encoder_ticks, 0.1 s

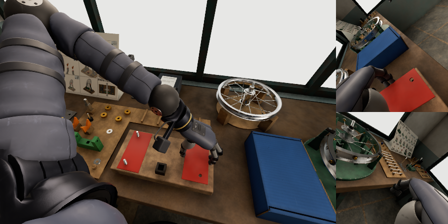R joints 117 135 -100 138 61 -66 28, 304 -520 111, 19 -8 -98, 89 -41 21, 85, tips 15 -3 124, 23 97 125, 6 97 125, -10 40 66, -22 39 59. L joints -53 130 45 140 81 -27 22, 352 93 73, 0 -1 -100, -36 93 -1, 68, tips 15 -3 125, 24 -85 125, 6 -86 125, -10 -42 56, -22 -42 51. Torso joints 529. Base. Head 34 45. Camera 117 45 492, 58 39 -71, 56 -83 0
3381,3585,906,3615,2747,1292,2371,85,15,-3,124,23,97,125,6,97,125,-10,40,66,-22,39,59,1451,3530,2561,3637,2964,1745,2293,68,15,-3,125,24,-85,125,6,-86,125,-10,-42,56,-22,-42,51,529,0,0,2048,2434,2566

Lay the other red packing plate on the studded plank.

3381,3586,906,3615,2747,1292,2371,85,15,-3,124,23,97,125,6,97,125,-10,40,65,-21,39,59,1445,3531,2559,3635,2953,1747,2298,53,15,-11,125,24,-82,125,6,-82,125,-10,-42,56,-21,-42,51,529,0,0,2048,2434,2566
